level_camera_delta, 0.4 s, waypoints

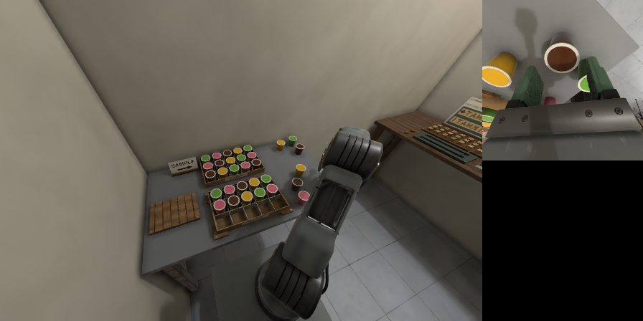R 423 577 532, 0 100 0, 91 0 -42, 64. Camera 662, 0 70 72, 100 0 0

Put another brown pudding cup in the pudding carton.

R499530500500500500496
